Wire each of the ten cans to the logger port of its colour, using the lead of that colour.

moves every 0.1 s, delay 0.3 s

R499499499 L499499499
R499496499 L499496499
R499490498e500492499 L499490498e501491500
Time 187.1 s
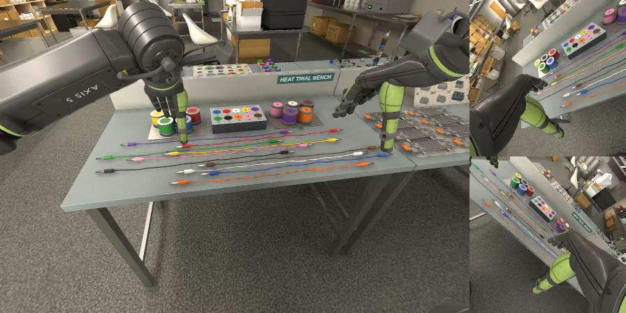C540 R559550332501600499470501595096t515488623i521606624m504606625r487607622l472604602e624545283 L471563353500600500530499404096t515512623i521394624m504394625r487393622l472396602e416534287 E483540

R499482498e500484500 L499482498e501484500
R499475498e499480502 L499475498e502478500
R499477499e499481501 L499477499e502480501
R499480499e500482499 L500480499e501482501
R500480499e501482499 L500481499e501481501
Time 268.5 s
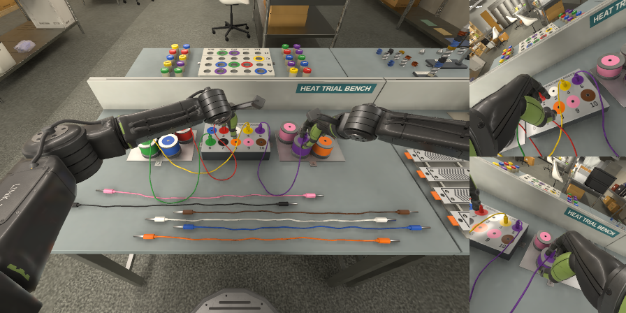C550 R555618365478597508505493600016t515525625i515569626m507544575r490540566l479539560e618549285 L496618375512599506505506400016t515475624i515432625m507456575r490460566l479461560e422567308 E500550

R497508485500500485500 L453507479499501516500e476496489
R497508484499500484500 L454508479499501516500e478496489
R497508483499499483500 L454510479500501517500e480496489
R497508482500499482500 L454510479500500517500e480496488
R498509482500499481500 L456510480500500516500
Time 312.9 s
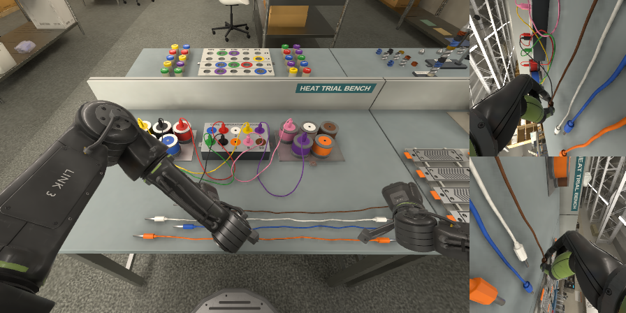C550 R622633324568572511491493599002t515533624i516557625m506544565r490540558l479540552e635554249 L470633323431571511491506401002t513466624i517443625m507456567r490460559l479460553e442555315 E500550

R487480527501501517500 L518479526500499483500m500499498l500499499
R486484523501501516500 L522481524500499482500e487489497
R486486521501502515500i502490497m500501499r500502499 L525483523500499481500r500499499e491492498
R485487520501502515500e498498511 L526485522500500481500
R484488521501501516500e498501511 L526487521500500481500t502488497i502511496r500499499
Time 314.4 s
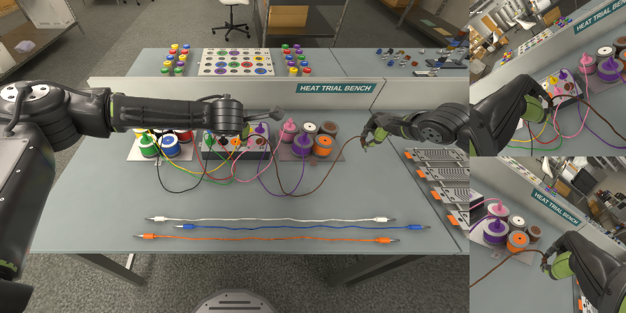C550 R598612362488599511508490599003t514534624i516558626m506546562r490543556l478541551e631550262 L510609361521598507504507400002t513466624i516443625m507455563r490457556l478458551e428549312 E500550

R492495537501502518500 L512496517500500486500
R494498539501502518500t502512497i501488496 L510499516500500486500t503486495i502514495e504512500
R495499540501502517500t502511497i501489496 L508504516500499487500t503491497i501508497e504515499
R496503538501502516500t502513496i502487495 L506512516500499488500e506519499
R497506528501501512500t503515495i503485494 L503519513500499491500t503489497i502510497e506520498
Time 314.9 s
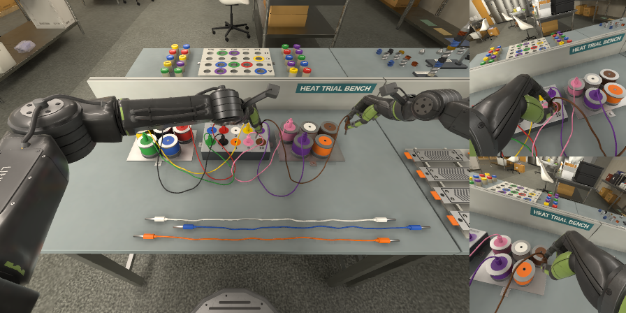C550 R591610383454588512515494599003t514534624i516557626m506546562r490543556l478541551e623554279 L522607373550586508507505400002t513466624i516443625m507455563r490457556l478458551e429558312 E500550

R499507514t503517494i503483493 L500521509t502490497i501509497e507517498
R500504504501501501500t503520493i503482492 L499516504501500498500e506512499
Rt503517494i502484494
Rt502511497i501490497
Rt503510497i501491497
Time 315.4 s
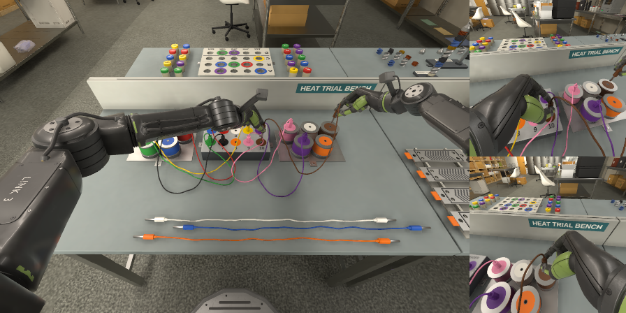C550 R590613396440579514517496598002t514534624i517557625m506546562r490543556l478541551e612563290 L524616379561579508509503400003t514467624i516443625m507455563r490457556l478458551e432566311 E500550

Rt502509497 L499499499
hold
Rt502510497
hold
R498497498
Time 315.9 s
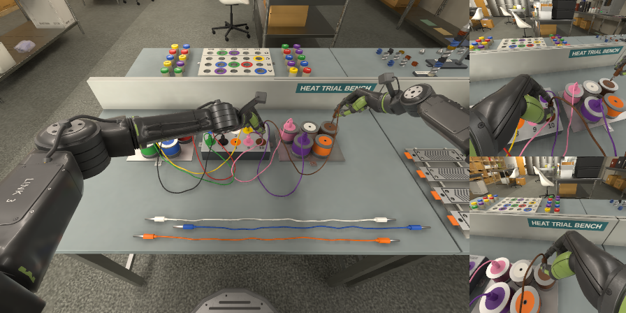C550 R590613396440578514517496598003t514533624i516557626m506545562r490543556l478541551e612563290 L524616379561579509509504400003t514467624i516443625m507455563r490457556l478458551e432566311 E500550

hold
hold
R499499499499500500500
L499498499
L498493499
L497487499
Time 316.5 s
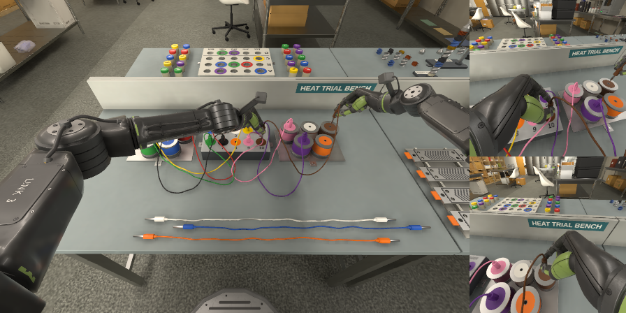C550 R590612396440579514517496598003t514533624i516557626m506545562r490543556l478541551e612563290 L524616379561579509509504400003t514467624i516443625m507455563r490457556l478458551e432566311 E500550

L497483499
L498482499
L500484498
L501488498
L500493499
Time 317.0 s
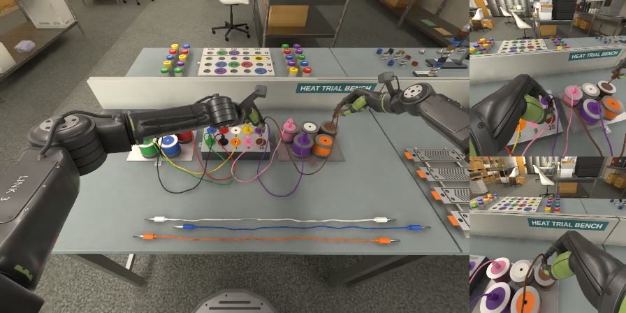C550 R590612396440579514517496598003t514533624i516557626m506545562r490543556l478541551e612563290 L524611379561579509509504400003t514467624i516443625m507455563r490457556l478458551e431564311 E500550

hold
L499499499
hold
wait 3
L498498499
hold
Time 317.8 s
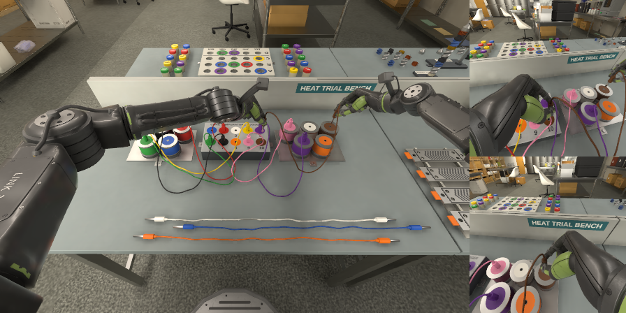C550 R590612396440579513517496598003t514533624i516557626m506545562r490543556l478541551e612563290 L524607379561579509509504400003t514467624i516443625m507455563r490457556l478458551e430562312 E500550

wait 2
L499503506
L498509512
L498518510e511507501
L499523506e510510500
L499521501
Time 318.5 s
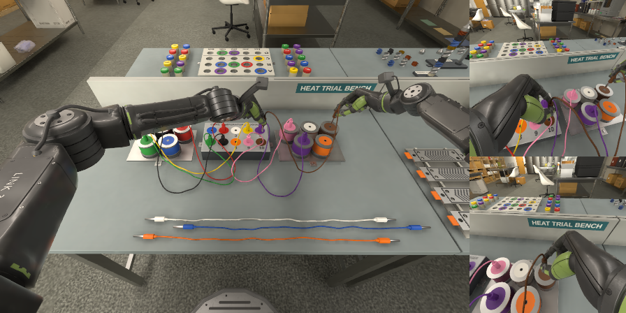C550 R590612396440579514517496598003t514533624i516557626m506545562r490543556l478541551e612563291 L524607380561579509509504400003t514467624i516443625m507455563r490457556l478458551e431562312 E500550

L498515496
L497506490
L496502483
L495499479
L494500477
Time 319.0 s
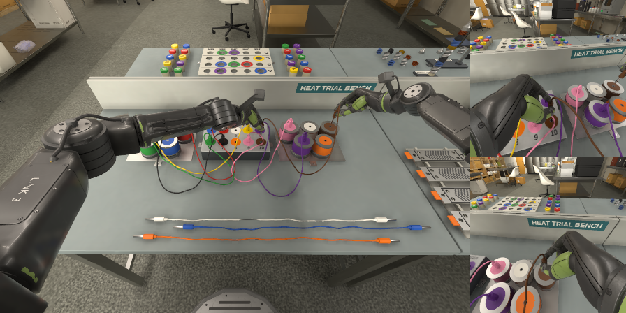C550 R590612396440579513517496598003t514533624i516557626m506545562r490543556l478541551e612563290 L523618383561579508509504400003t514467624i516443625m507455563r490457556l478458551e434567311 E500550

L491500476
L488499476e481501494
L486499480e483499495
L487498485
L493495492
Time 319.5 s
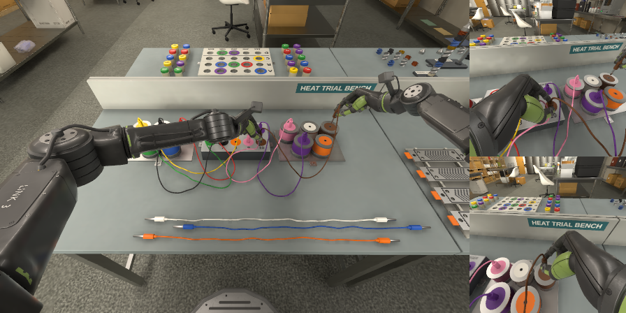C550 R590612396440579514517496598003t514533624i516557626m506545562r490543556l478541551e612563290 L520618372561579509509504401003t514467624i516443625m507455563r490457556l478458551e424570308 E500550

L500488499
L507479507
L511474514
L513481522
L514494526e526491509
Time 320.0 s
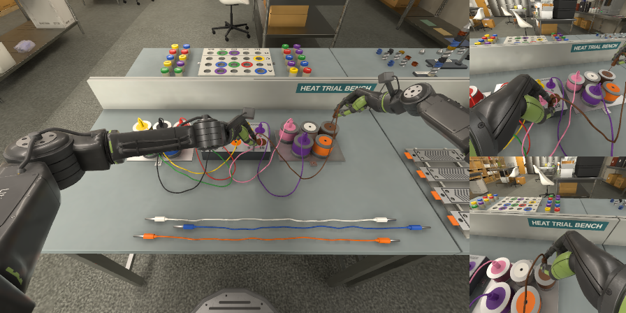C550 R590612396440579514517496598003t514533624i516557626m506545562r490543556l478541551e612563291 L517616367561579509509504401003t514467624i516443625m507455563r490457556l478458551e420569307 E500550

L510506521t501490497i502511496
L505512513t501487496i502513495
L501514504t502489497i502510496
L498510499t502490497i501509497
L498505497
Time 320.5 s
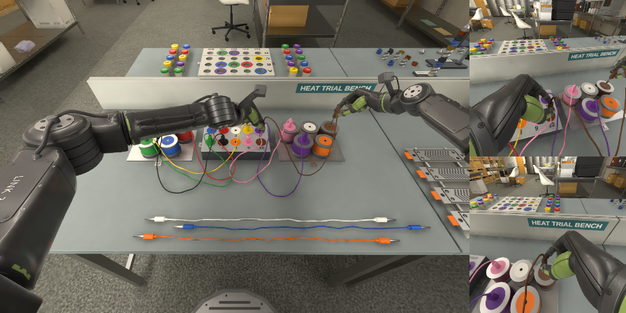C550 R590613396440579513517496598003t514533624i516557626m506545562r490543556l478541551e612563290 L523611378561579508509504400003t514467624i516443625m507455563r490457556l478458551e430564311 E500550

L498501498
hold
hold
L499503500498500499500
L498506500
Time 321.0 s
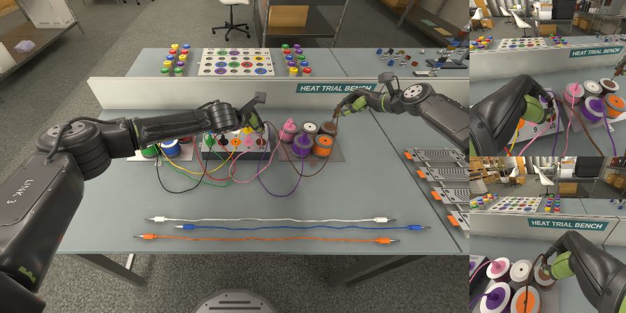C550 R590612396440579514517496598003t514533624i516557626m506545562r490543556l478541551e612563290 L524616379561579509509504400003t513467624i516443625m507455563r490457556l478458551e431567311 E500550

L496505494499500500500
L493502486
L488500480e484501496
L484500477
L481499478
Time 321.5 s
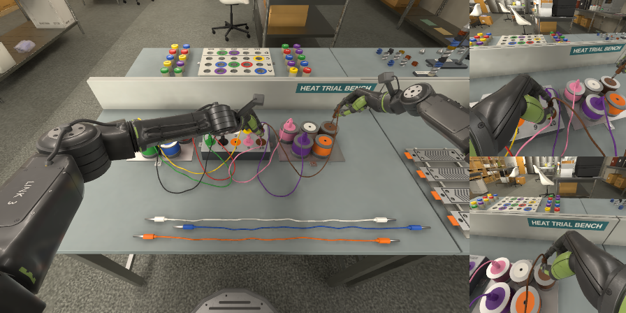C550 R589613396440579513517496598003t514533624i516557626m506545562r490543556l478541551e612563290 L522618377561579507509502400003t513467624i516443625m507455563r490457556l478458551e430569310 E500550

L478500481
Rt503511497i501491497 L476499484
L478498487t503491498
L487494493
L498488499e499488503
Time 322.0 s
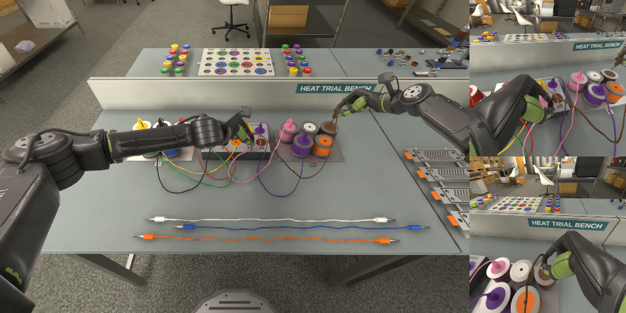C550 R590613396440579514517496598003t514533624i516557626m506545562r490543556l478541551e612563291 L513619368561579507509502400003t513467624i516443625m507455563r490457556l478458551e419570307 E500550

L511477507
L521471514
L528479523
L531493528
L524507525t502489497i502510497
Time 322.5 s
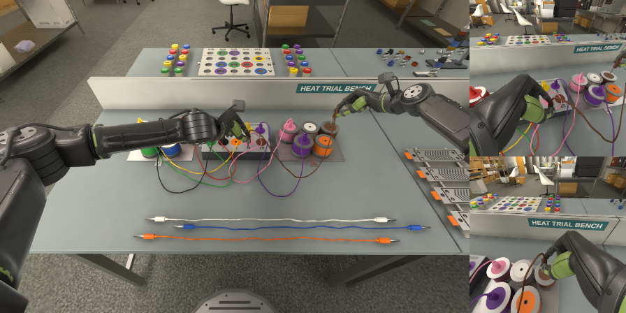C550 R590613396440579514517496598003t515533624i516557626m506545562r490543556l478541551e612563291 L514610369561579507509502400003t514467624i516443625m507455563r490457556l478458551e418564307 E500550

L513516518t502487496i502512496
L503517508t502485495i503514495
L498512500t502483494i502516494
L497505498t502485495i502514494
Lt502491498i501509497e502497501
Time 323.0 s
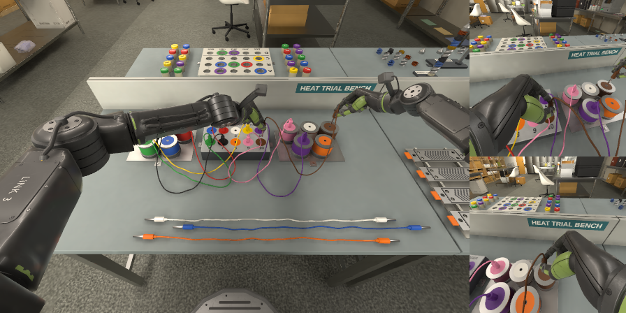C550 R589613396440579513517496598003t515533624i516557626m506545562r490543556l478541551e612563290 L524614380561579506509501400003t514466624i517443625m507455563r490457556l478458551e432566311 E500550

L499499499
hold
Lt502490497
hold
R498501498 L498502498498500500500
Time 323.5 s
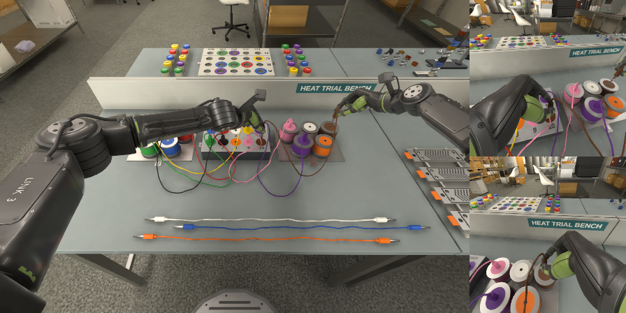C550 R590612396440579514517496598003t515533624i516557626m506545562r490543556l478541551e612563290 L524616380561579507509502400003t513467624i516443625m507455563r490457556l478458551e432566311 E500550

R499505497499500501500 L498505498
R499506497t501510497 L498505498499500499500
R499505498 L498505498
R499504499 L498504499
R499503499 L499503499
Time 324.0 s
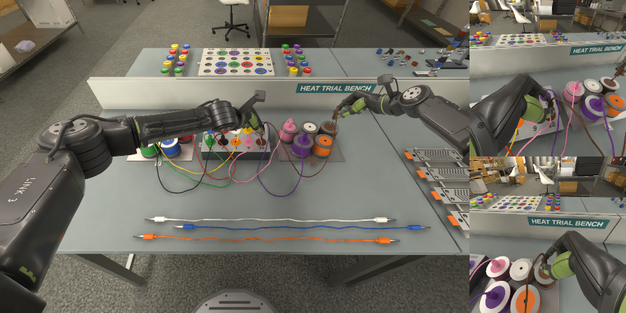C550 R589615396439578513517498598003t515533624i516557626m506545562r490543556l478541551e611564291 L524618379562579505509499400003t513466624i516443626m507455563r490457556l478458551e432567311 E500550

R499503498 L500504499
R499504498 L499504499
L499502499
hold
L499499498
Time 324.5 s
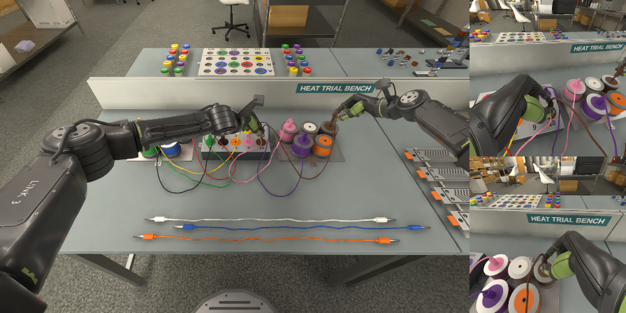C550 R590618396439578513517498598003t514533624i516557626m506545562r490543556l478541551e611566291 L524621379562578505509499400003t513466624i516443626m507455563r490457556l478458551e433569311 E500550

hold
hold
R499503498t502512496i502489496 L499503499t503489496i502511496
R499507498t502514496i502487496 L499508499t503487496i502513496
R498510499i502487495 L499510499i502513495
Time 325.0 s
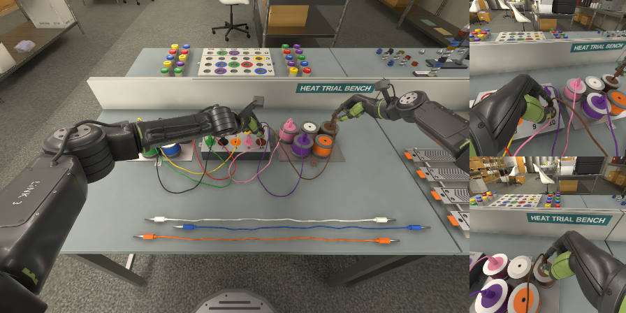C550 R590618396439578513517497598003t514533624i516557626m506545562r490543556l478541551e610566291 L524621379562578505509499400003t513466624i516443626m507455563r490457556l478458551e433569311 E500550

R498512498t501517495i502484494 L499511499499500501500t502485496i502514495
R499511498t501519493i503481492 L499511499t502482494i503517493
Rt502523491i504479490 Lt502479492i503519492
Rt502525490i505476489 Lt502476490i503522490
Rt502528488i505474487 Lt503474489i505524489
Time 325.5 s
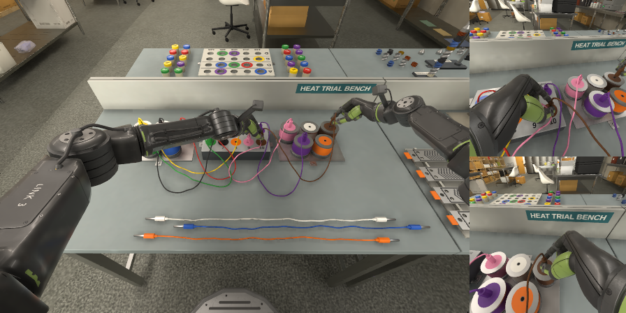C550 R590621397439578514518497598002t515534624i516557625m506545562r490543556l478541551e609568293 L524624380562578505509499400002t515466624i516443625m507455563r490457556l478458551e434571311 E500550

R498504498t502522492i504479491 L499504498t502479492i503520491
R498501498t500508498i501493498 L499501498t501493498i500508497
R498498498t500499500i500501500 L499498499t500502500i497499499
R498496498t500497500i500503500 L500495499t499504500i493497499
R497494498500500500500t500495500i500505500 L501494499t500506500i497496499
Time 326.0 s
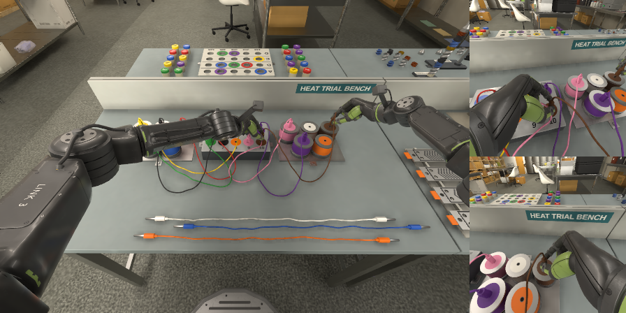C550 R590621397439578513518497598002t515534624i516557625m506545562r490543556l478541551e609569293 L524625380562579505509499400001t515465624i523443626m507455563r490457556l478458551e434571311 E500550

R494490499t500491500i499511500m500499505r500498504l500500503 L504490498t500510500i497490500m500501505r500500503l500502504
R490487499t500494500i499509500m500498507l500499503 L508488498t500507500i498491500m500501504r500501504l500501503
R484489497t500497500i499505500m500497506r500498507l501498506 L514490495t500502500i499495500m499501507r500502507l501502505
R480493494m500500505r500500504l500499503 L517493492m499500504r500501504l501500503e513497502
R480496492m500500505r500500502l500500503 L517497490m500499504r500499503l500500503e512499501
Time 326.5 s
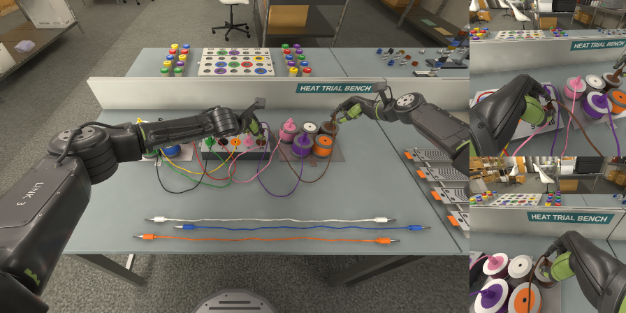C550 R588618396439578513518497598015t515525624i515568626m507544567r490541559l478541553e611566291 L526621379561579504509499400016t514475624i515433625m507456566r490458559l478460554e435569311 E500550

R484499492m500501504r500500502l500500502 L513500491m500500502r500500502l500500502e510502500
R490506494 L507507494m500500502r500500502e508506499
R495511497m499500502r500500502 L502511497m500500503l501500501e507507499
R497515498r500500502l501500501 L499515498m500500503r500501501l501500501
R499517498 L498518499m500500504r500501501
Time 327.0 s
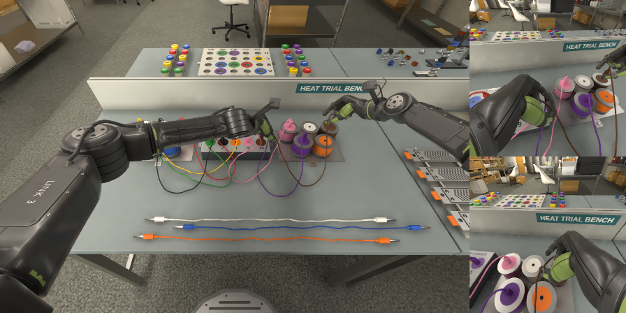C550 R580618393439578513518497598016t515525624i515569626m507544573r490541564l478540558e613564289 L533621376561579505509499400016t515475624i515431625m506456571r490459564l478460558e440570311 E500550

R500521497e494510503 L497521498m500499504r500501501l500501501
R500524496r500499501l500499501 L497525497m500499505r500501501
R499527496 L498526498
R498523497m501501502 L498522498r500500501
R498520496 L497522498
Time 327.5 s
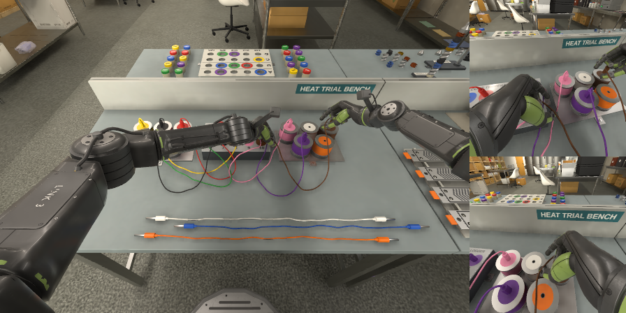C550 R580623395439578515518495598016t515525624i515569626m506543574r490541566l479540559e612567291 L534627377561579506509501400016t514474624i515431625m506457573r490460566l479461559e442573312 E500550

Ll501499500
hold
Lm500499502
R498517496 L497519499
R500506496496499499500 L496505499496499501500
